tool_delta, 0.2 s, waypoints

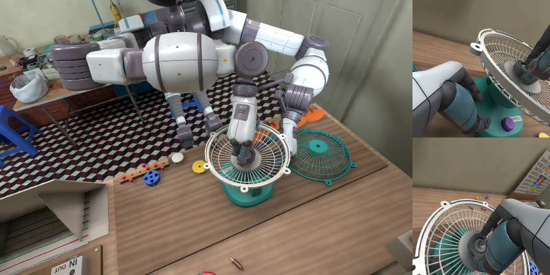R 51 482 369, 2 100 0, -40 1 -92, 28, tips 20 24 153, 22 90 155, 9 55 78. L 108 595 417, -78 60 -18, -33 -15 93, 19, tips 21 -31 153, 22 -86 155, 9 -54 93. Base. Camera 1454, -10 73 67, 99 13 0

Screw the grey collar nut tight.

R502502502499498553485t502513498i501489498m500500500 L489496506499497498508t500500500i494485501m500500500 B500500500
